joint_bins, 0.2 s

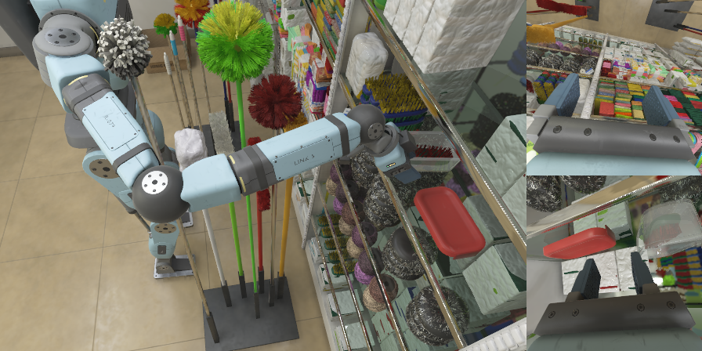R joints 76 64 -71 79 61 -56 32, 757 -604 1340, 68 -15 -72, 22 98 0, 47. L joints 124 4 -88 76 122 -101 77, 504 -86 1627, 0 0 -100, 0 100 0, 94. Torso joints 561. Camera 366 -1038 1973, 10 59 -80, 99 -17 0

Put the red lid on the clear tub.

129 136 124 120 138 128 120 129 128 128 128 127 128 128 128 255 127
